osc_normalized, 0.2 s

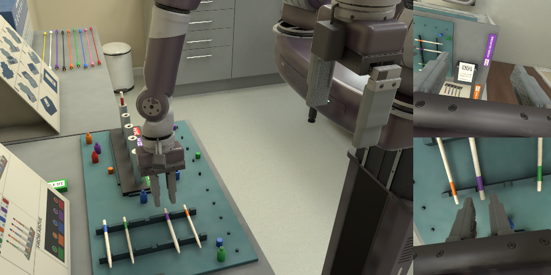R 436 -32 57, -1 17 -98, 100 0 -1, 24. L 269 276 406, 0 1 -100, 0 100 1, 94. Base. Camera 556 636 644, -26 -80 -54, -95 30 1

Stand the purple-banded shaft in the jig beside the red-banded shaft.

[0.004, -0.007, -0.004, 0.000, 0.000, 0.000, 0.50, 0.000, 0.000, 0.000, 0.000, 0.000, 0.000, -1.00, 0.000, 0.000, 0.000]
